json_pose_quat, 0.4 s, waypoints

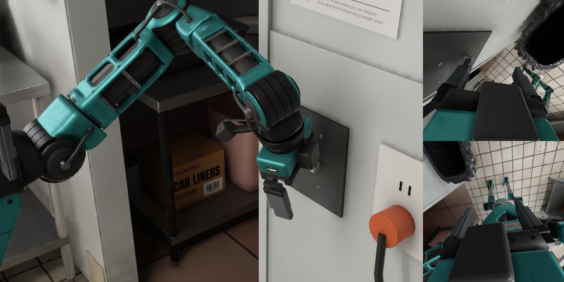R 280 45 1294, 0 0 -100, 0 -100 0, 94. L 346 515 1137, -18 39 -90, 37 -82 -43, 94. Camera 960 -57 1661, -73 49 -47, 57 82 -4
{"right": {"position": [0.280, 0.045, 1.294], "rotation": [0.000, -1.000, 0.000, 0.000], "gripper": 0.094}, "left": {"position": [0.346, 0.515, 1.137], "rotation": [0.215, -0.953, -0.206, 0.045], "gripper": 0.094}}

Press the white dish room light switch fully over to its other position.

{"right": {"position": [0.280, 0.044, 1.294]}, "left": {"position": [0.346, 0.457, 1.195], "rotation": [0.212, -0.954, -0.207, 0.045]}}
